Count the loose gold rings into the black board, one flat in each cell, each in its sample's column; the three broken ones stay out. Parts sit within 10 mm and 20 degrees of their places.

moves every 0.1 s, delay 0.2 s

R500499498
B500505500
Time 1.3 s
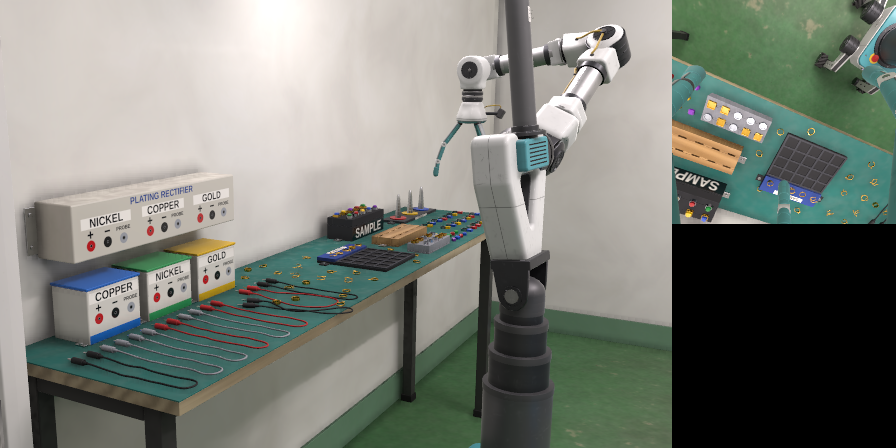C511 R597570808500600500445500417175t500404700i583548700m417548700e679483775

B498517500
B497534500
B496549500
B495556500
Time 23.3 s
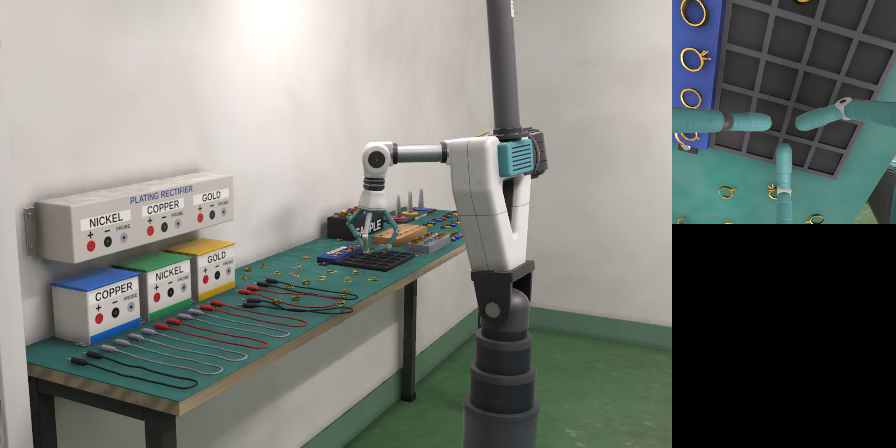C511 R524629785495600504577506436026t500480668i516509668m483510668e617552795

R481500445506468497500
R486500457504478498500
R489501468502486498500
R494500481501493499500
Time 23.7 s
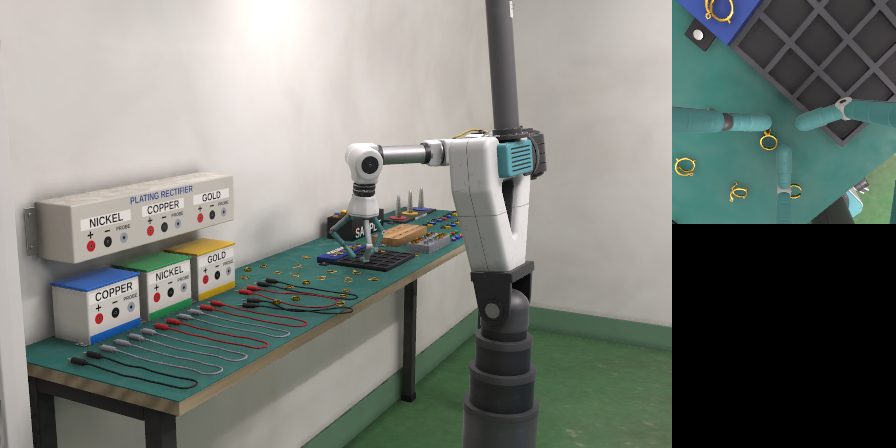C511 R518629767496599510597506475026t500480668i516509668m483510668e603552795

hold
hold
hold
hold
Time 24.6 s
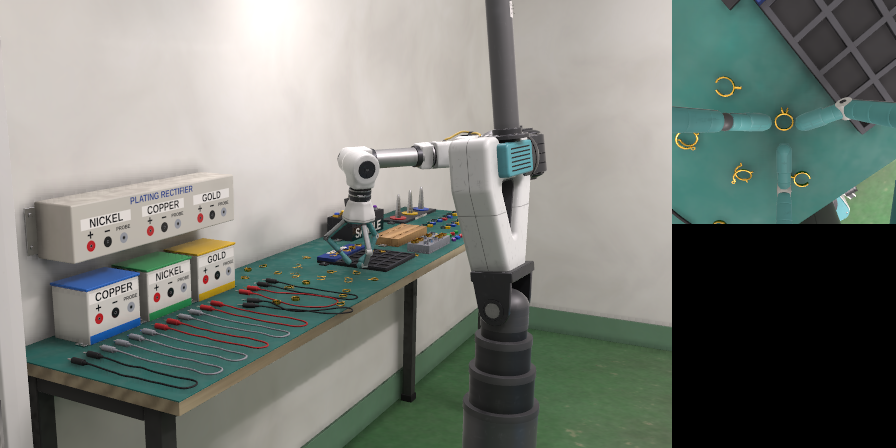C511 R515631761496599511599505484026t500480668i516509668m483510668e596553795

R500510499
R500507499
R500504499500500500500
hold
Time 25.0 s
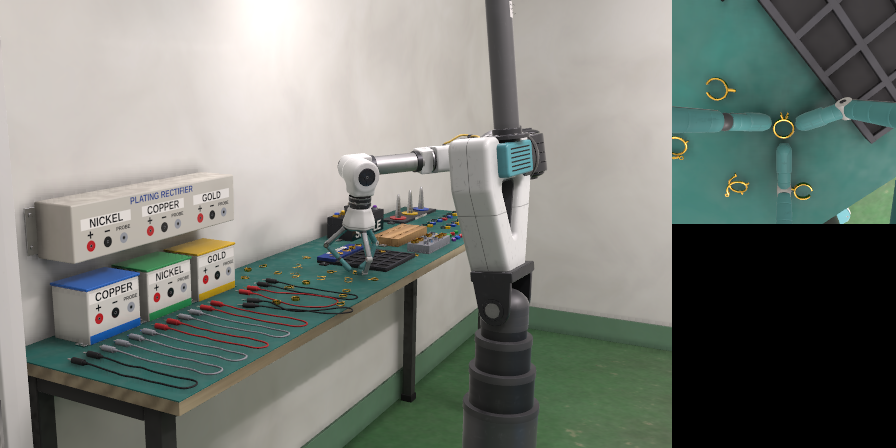C511 R515636761496599511599505484026t500480668i516509668m483510668e596555794

hold
Rt500503500i497499500m502498500
Rt500505500i495497500m504497500
Rt500505500
Rt500501500i500499500m501500500
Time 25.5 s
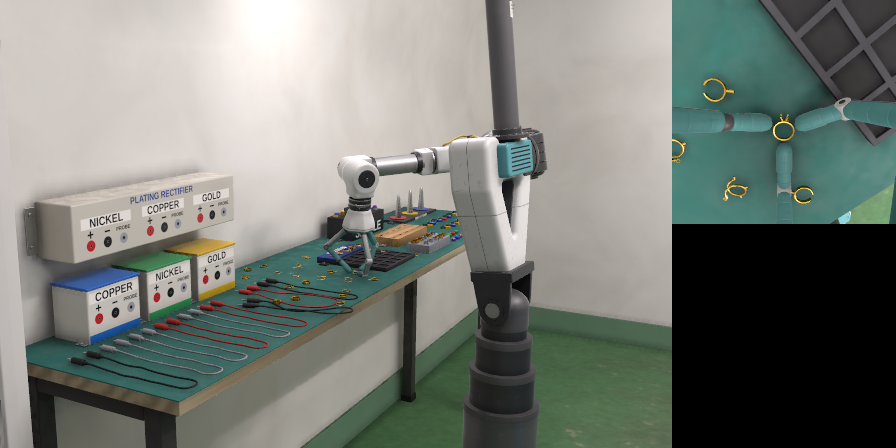C511 R515637761497599511599505484023t500482668i515509668m484509667e596556794

Rt500502498i497499498m503499498
Rt500503498i496498498m504498498
Ri496498498
hold
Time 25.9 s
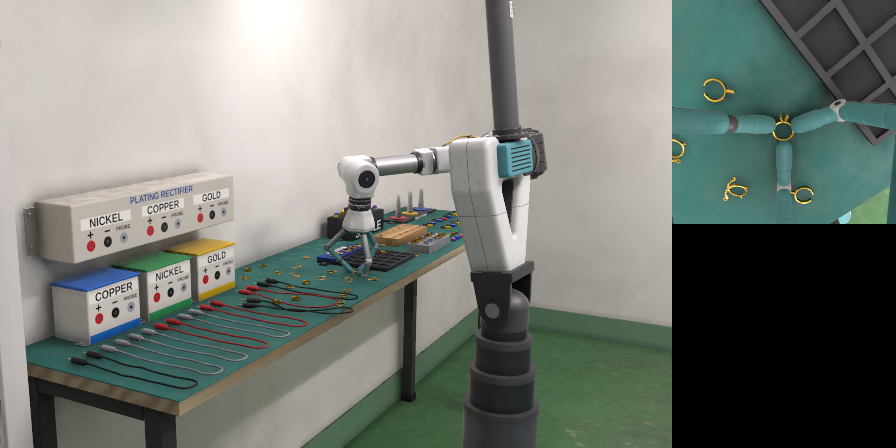C511 R515637761496599511599505484017t500485667i512507667m487508667e596556794

hold
R501493499
R501486502
R502479515t500502499
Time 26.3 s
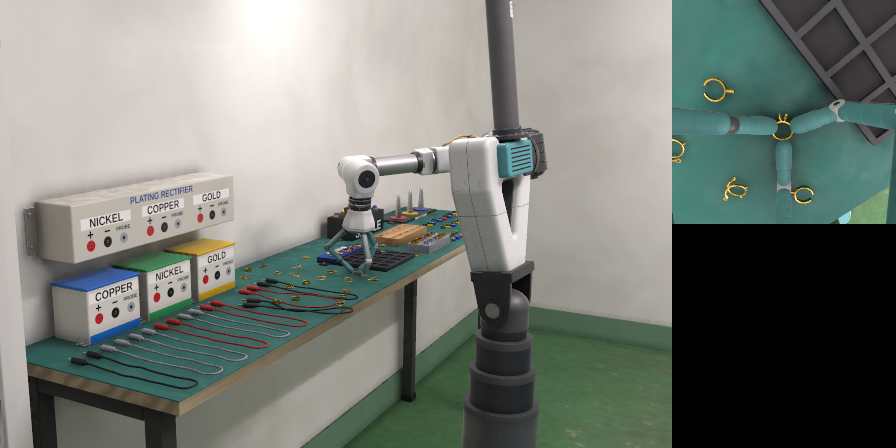C511 R515637761496599511599505484016t500486666i512507667m487507667e596556794

R503477532
R504481554
R504486569
R505493576e528492502
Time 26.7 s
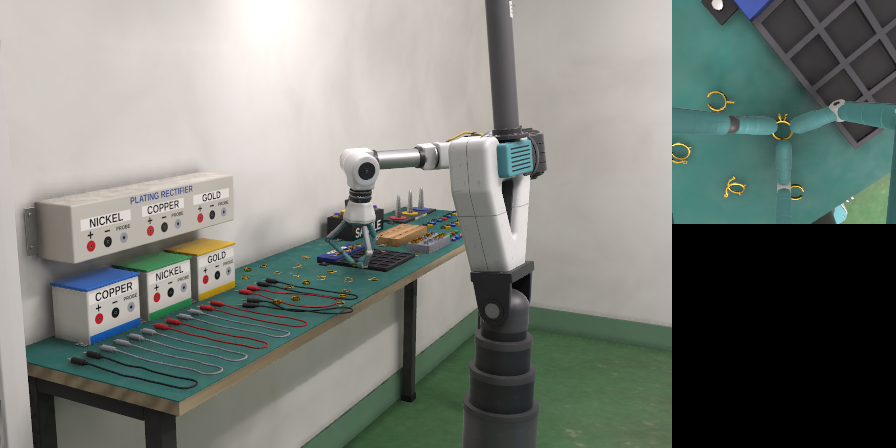C511 R516631767497599511599505484015t500486666i512506667m487507667e599554795

R506499576
R506504566
R504508553
R503511534
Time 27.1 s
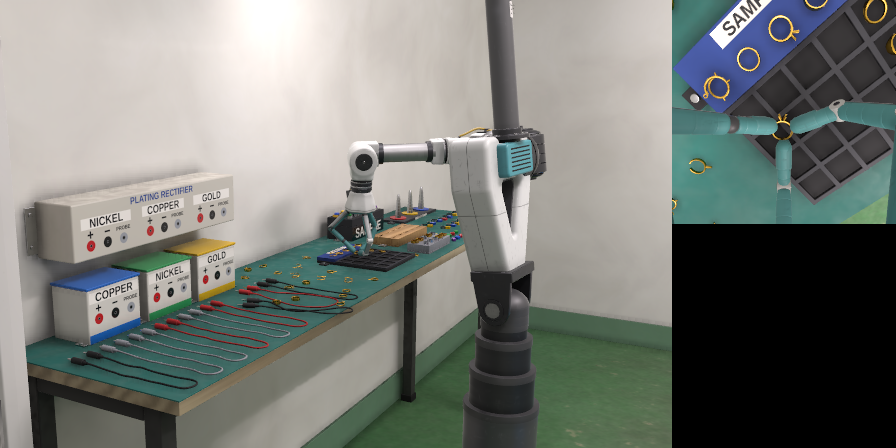C511 R517629791497599510599505484015t500486666i512506667m487507667e607551796

R501512517i498499499m502499499
R500509505t500501500i499500500m501500500
Rt500499500i501500500m499500500
Rt500498500i501501500m499501500
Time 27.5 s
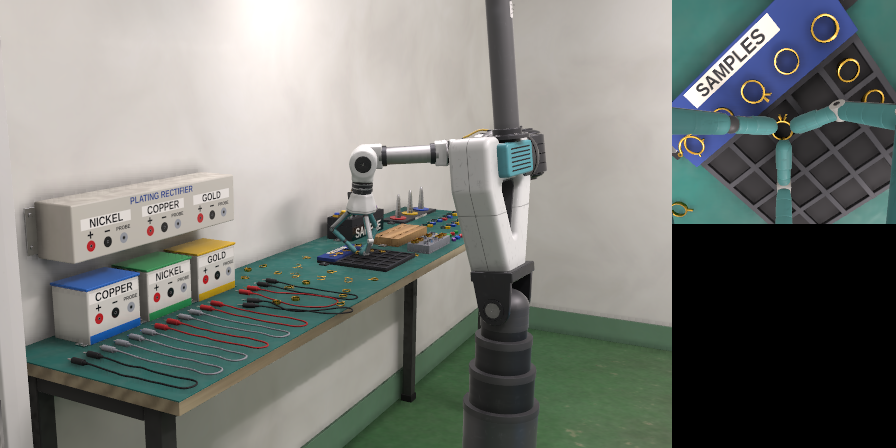C511 R518633802497599510599505484015t500486666i512506667m487507667e609552796

Rt500497500i502501500m498501500
Rt500497500i503502500m497502500
Rm497502500
Rm497502501
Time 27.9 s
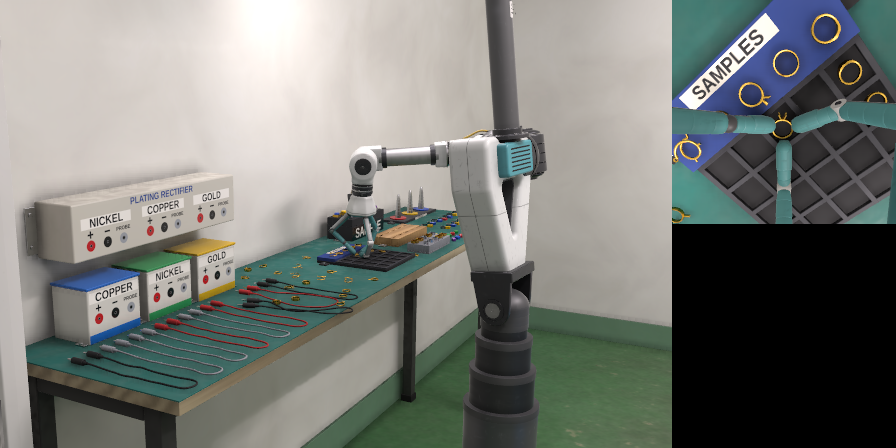C511 R518634802497599511599505484019t500484666i514507667m486508667e609552796

hold
Rm498501501
hold
R501499499
hold
Rm498500501
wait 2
R496491499500501500500m499501501
R489484499499502501500
R470482501496506502500i501501500
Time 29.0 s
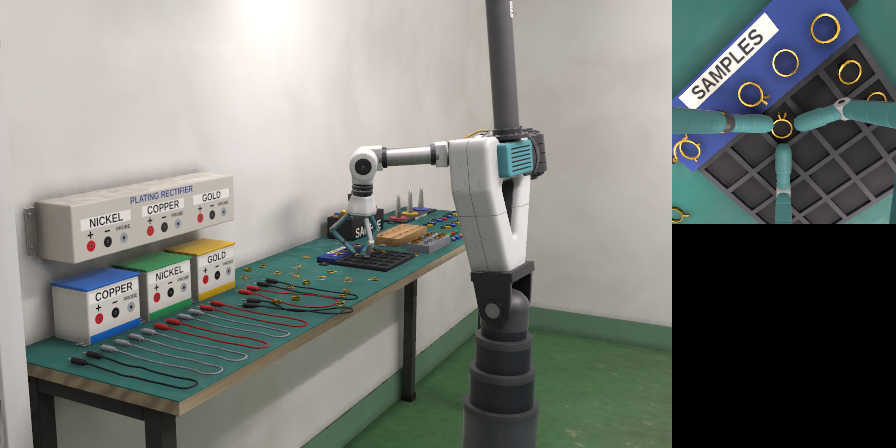C511 R518634802497599511599505484024t500482666i516509667m483509667e610552796

R451485502493511503500t500499501m501500500
R434491503491516504500
R427496503489519504500t500499501
R431498502490517504500t500499500
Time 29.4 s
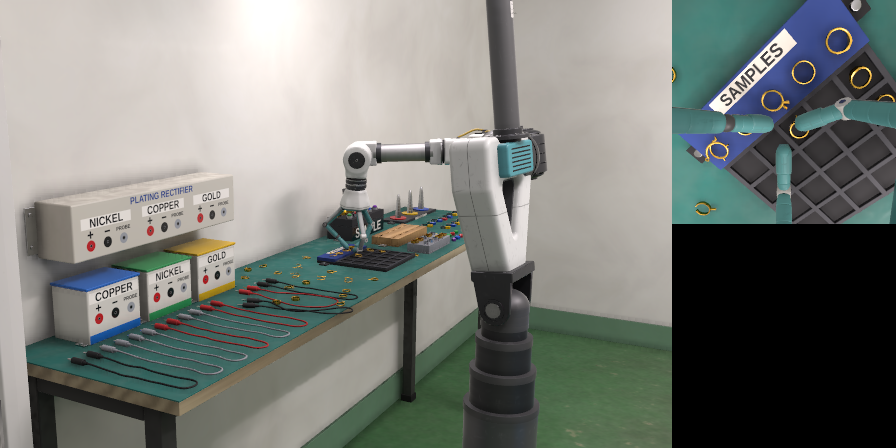C511 R511630803495600507598506479025t500482667i516509667m482510668e603552795

R441499502492514504500
R455500501495510503500
R468500501497507502500
R481500500
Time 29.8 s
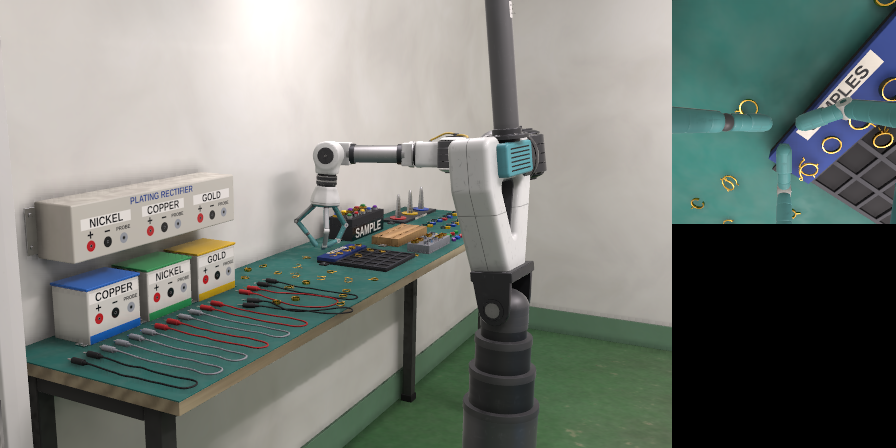C511 R489629803493600497592506460026t500481667i517509667m483510667e583554792

hold
hold
hold
hold
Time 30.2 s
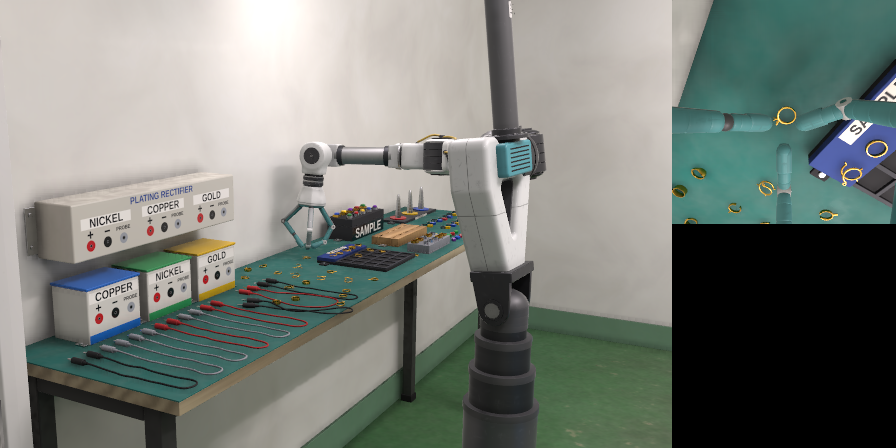C511 R480630803491599494589505455026t500481667i517509667m483510667e574555789

hold
R501504499
R502510498
R502515498
R502515498
R501513499
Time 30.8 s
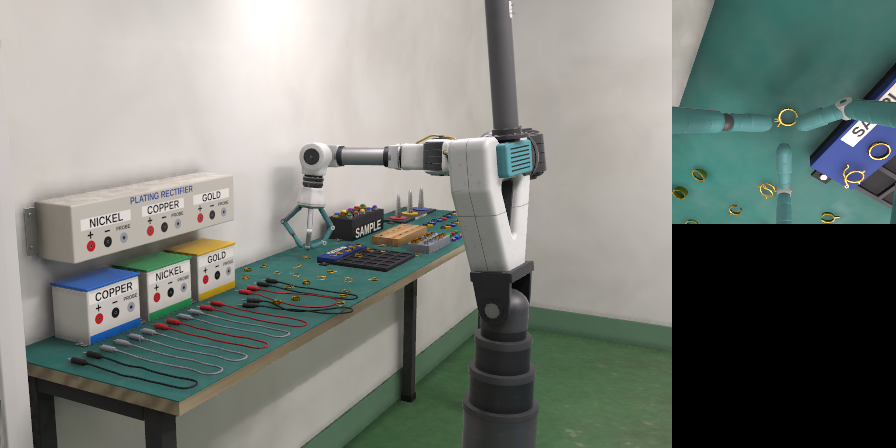C511 R480631804490599494589506455026t500481667i517509667m483510667e575556789

R501510499
R500507499
hold
R500501498
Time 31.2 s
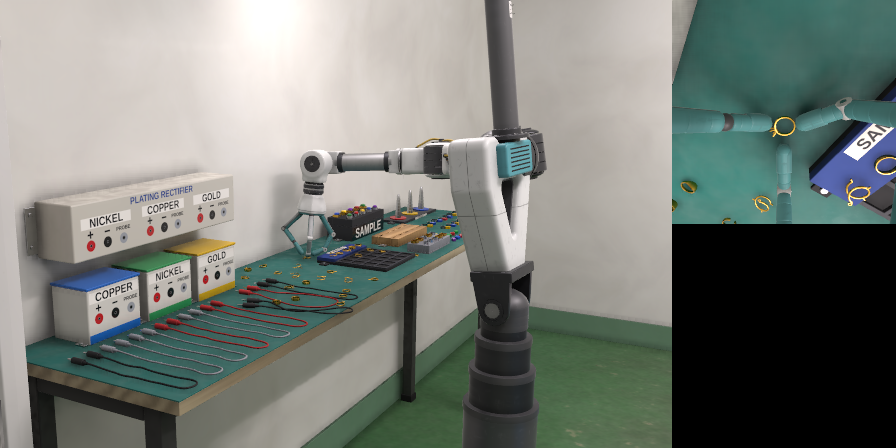C511 R480636804491599494589506455026t500481667i517509667m483510667e575558789

hold
Rt500502500i498499500m502499500
Rt500505500i496498500m504497500
Ri496498501
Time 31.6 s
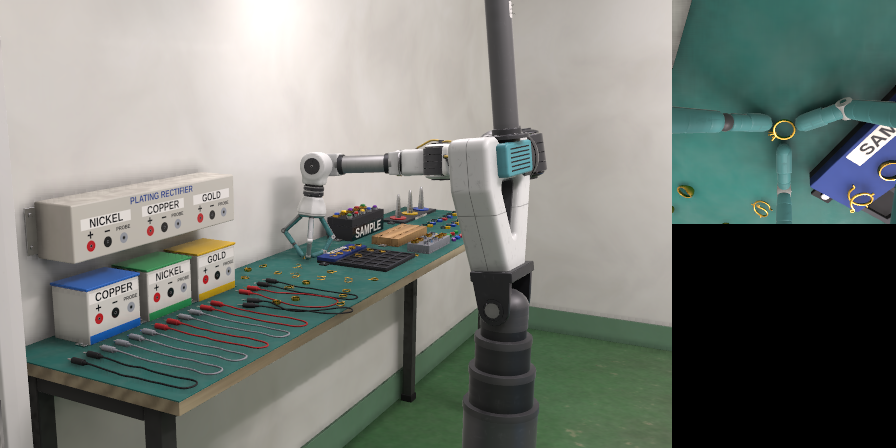C511 R480637804491599494589506455026t500481667i516509667m483510667e575559789

Rt500504500i496498501m504498500
Rt500501499i499499500m502499499
Rt500502498i497498498m503499498
hold
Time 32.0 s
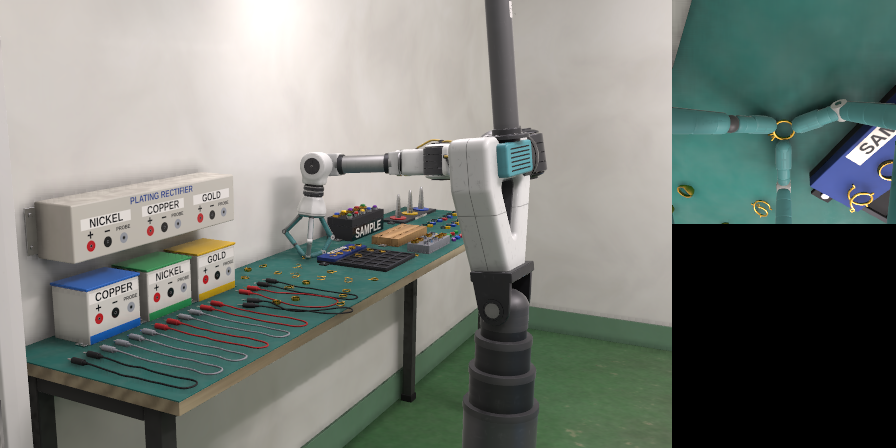C511 R480637803490599494589506455017t500486667i513507668m487507667e575559789

Rt500503499i497498498m504498498
Rm504498499
hold
hold
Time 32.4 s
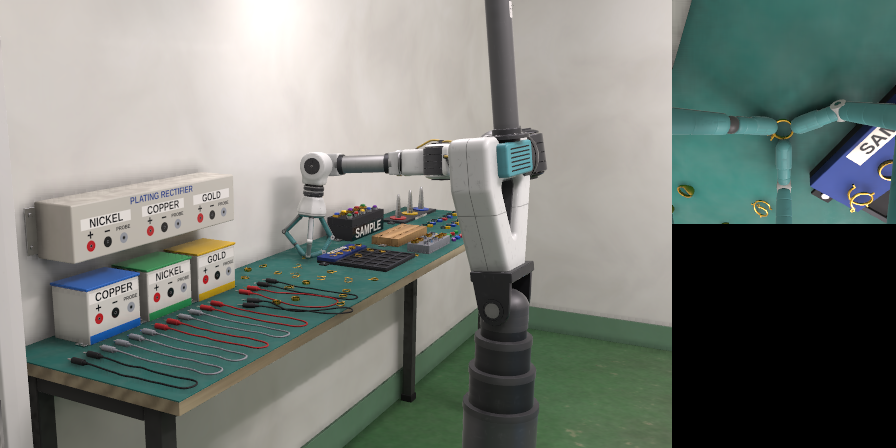C511 R480637803490599494589506455015t500486666i512507667m488507667e575559789

R501493499
R502486499
R511477498
R523472496
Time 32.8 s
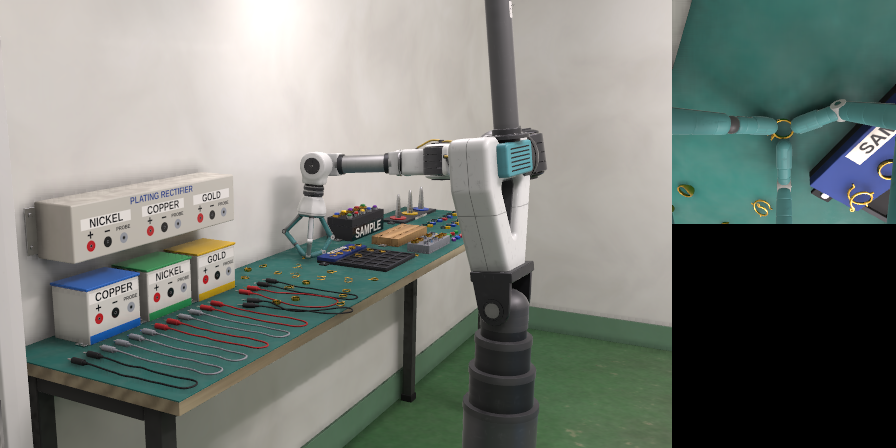C511 R480636803491599494589506455015t500487666i513507667m488507667e575559789

R543475493500501500500e546489514
R561482491499502500500e563491516
R574489490499503500500
R580495489
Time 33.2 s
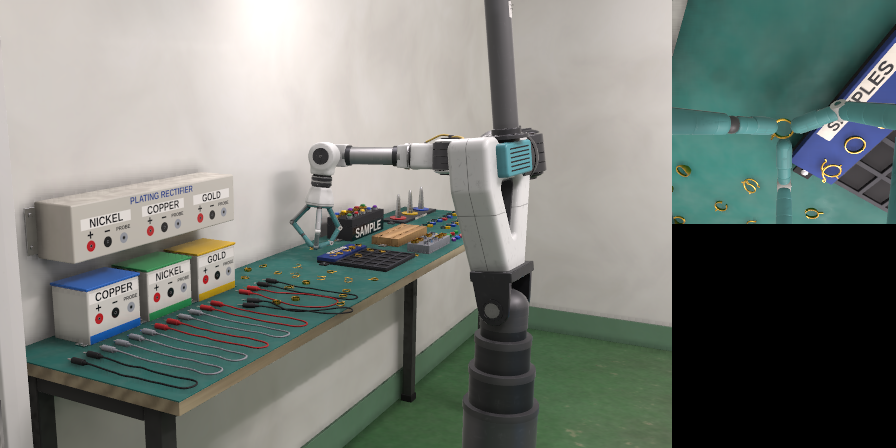C511 R488629803490599495589506454015t500486666i513507667m488507667e581555791

R578499489499502500500
R571502489499502499500
R557508490
R541513492500501499500
